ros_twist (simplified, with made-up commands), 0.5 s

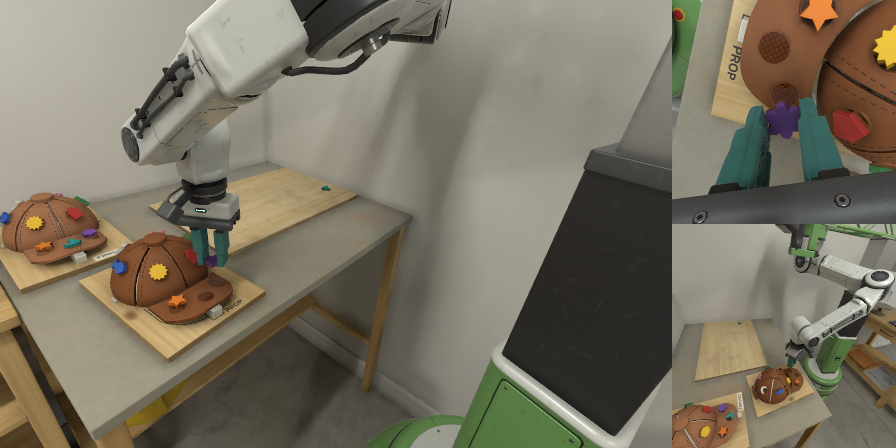R 399 349 946, 1 -1 -100, 65 76 0, 26. Base. Camera -128 496 1304, 69 -56 -47, -59 -80 8

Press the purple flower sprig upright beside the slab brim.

twist: {linear: {x: 0.003, y: -0.003, z: -0.081}, angular: {x: 0.01, y: 0.02, z: -0.03}}
gripper: {position: 0.000}
cmd_vel: {linear: {x: 0.000, y: 0.000}, angular: {z: 0.000}}
